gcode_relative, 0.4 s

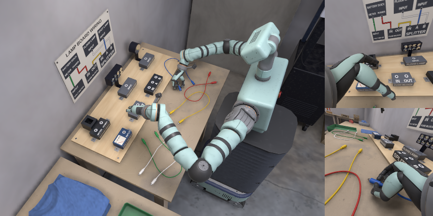R 455 -19 887, -41 33 -85, 62 78 0, 3, tips 15 27 91, 15 47 92, 6 37 58. L 518 332 1080, 23 -52 -82, -91 -41 0, 81, tips 13 10 103, 18 -89 104, 3 -89 105. Base. Camera 91 931 2120, 26 -51 -82, -89 -45 0

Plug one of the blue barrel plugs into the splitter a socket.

T1 G91 G1 X5.8 Y0.8 Z40.3 A-3.4 B-5.3 C0.9 S0.0
T1 M100 (thumb) -0.4 -2.4 2.1
T1 M100 (index) -0.8 2.0 2.0
T1 M100 (middle) 0.0 0.1 -3.0
